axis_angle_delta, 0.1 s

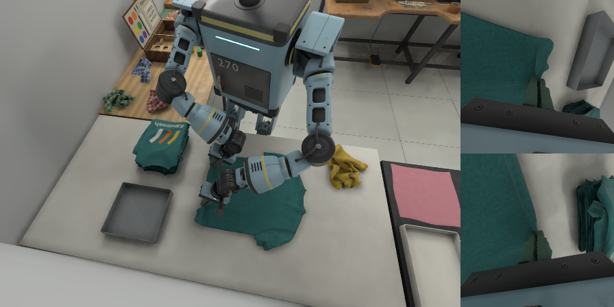R 370 16 847, 23 -46 -86, 26 -82 50, 4. L 546 84 847, 32 -42 -85, 24 -83 50, 4. Base. Camera 741 355 1741, -43 -28 -86, -50 87 -3

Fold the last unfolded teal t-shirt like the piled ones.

right position: -0.2 0.4 -0.8; rotation: -0.86 -0.51 0.01 0.4; gripper: 0.3
left position: -0.2 0.5 -0.8; rotation: -0.77 -0.44 0.46 0.1; gripper: 0.4
base: 0.0 0.0 0.0
